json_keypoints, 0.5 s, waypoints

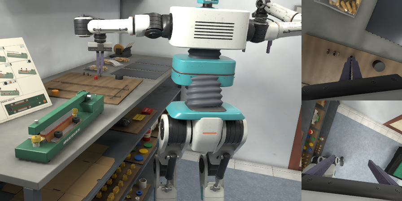R 360 -399 197, 0 0 -100, -13 -99 0, 128. L 395 489 41, 0 0 -100, 12 -99 0, 5. Base. Camera -1338 414 428, 95 -12 -30, -11 -99 5
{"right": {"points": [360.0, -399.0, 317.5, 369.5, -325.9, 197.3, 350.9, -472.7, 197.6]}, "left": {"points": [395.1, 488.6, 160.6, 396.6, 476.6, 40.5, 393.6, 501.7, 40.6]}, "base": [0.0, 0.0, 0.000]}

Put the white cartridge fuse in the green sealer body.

{"left": {"points": [385.8, 485.3, 195.7, 387.1, 476.0, 75.7, 384.7, 495.8, 75.8]}}
